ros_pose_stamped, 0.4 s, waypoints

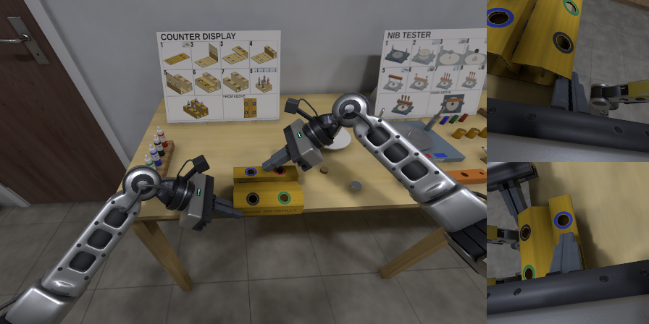R 462 -61 855, -2 71 -71, 100 3 0, 0. L 367 16 800, 5 -82 -57, -100 -6 0, 2. Base. Head 0 45. Camera 121 0 1205, 71 0 -70, 0 -100 0
right_pose: {position: {x: 0.4617, y: -0.0607, z: 0.8551}, orientation: {x: -0.645, y: -0.662, z: -0.266, w: 0.274}}
right_gripper: {position: 0.0000}
left_pose: {position: {x: 0.3674, y: 0.0165, z: 0.7997}, orientation: {x: 0.644, y: -0.609, z: 0.337, w: 0.318}}
left_gripper: {position: 0.0022}
base: {forward: 0.0000, left: 0.0000, turn_left: 0.000}
head: {pan: 0.001, tilt: 0.780}

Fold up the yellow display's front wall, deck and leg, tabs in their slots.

right_pose: {position: {x: 0.4616, y: -0.0609, z: 0.8521}, orientation: {x: -0.645, y: -0.662, z: -0.266, w: 0.274}}
right_gripper: {position: 0.0001}
left_pose: {position: {x: 0.3648, y: 0.0163, z: 0.7976}, orientation: {x: 0.605, y: -0.645, z: 0.387, w: 0.261}}
left_gripper: {position: 0.0002}
